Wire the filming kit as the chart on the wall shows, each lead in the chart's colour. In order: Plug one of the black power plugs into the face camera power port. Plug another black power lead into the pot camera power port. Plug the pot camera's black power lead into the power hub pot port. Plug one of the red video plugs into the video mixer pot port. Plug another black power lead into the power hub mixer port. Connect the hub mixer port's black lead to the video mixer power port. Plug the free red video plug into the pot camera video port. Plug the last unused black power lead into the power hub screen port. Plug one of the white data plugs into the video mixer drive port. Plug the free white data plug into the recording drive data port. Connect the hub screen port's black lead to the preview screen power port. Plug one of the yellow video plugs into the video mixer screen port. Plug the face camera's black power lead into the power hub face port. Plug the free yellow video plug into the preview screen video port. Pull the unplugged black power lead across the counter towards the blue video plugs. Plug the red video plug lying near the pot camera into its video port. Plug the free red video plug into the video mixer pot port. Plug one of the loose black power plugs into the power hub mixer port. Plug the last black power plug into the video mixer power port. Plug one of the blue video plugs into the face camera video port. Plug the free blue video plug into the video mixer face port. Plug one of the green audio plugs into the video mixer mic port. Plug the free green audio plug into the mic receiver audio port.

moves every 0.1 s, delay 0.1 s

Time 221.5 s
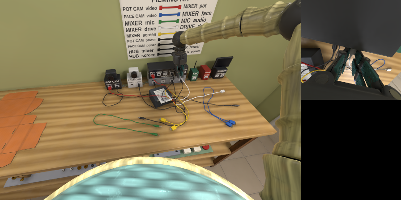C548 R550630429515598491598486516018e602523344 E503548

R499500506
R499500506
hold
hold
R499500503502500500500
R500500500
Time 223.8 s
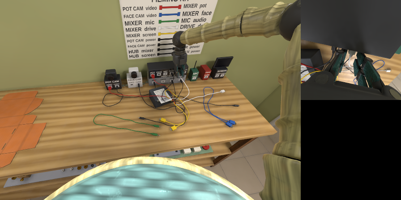C548 R550630429515599492598486516028e603523343 E503548

R498491498
R498485497
R498483497
R498484497499500501500
R498484495499500504500
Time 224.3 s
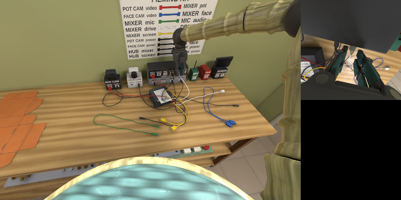C548 R549624428515599492598486516028e603519341 E503548

R499484493499500506500e517499491
R501485491498500507500
R501487490498500507500
R500488490499500506500
R500490490
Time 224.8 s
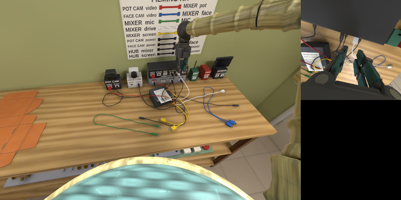C548 R549615424504599490599498517028e612517335 E503548

R500493494
hold
hold
hold
R500500500500500501500
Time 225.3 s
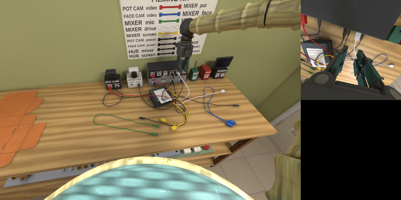C548 R549613422502599490599499517028e613516334 E503548

R500500500500500501514
R508499499500504500500
R520497497501511500500
R535494493502518500500e525495481
R549492491502524500500e533495474
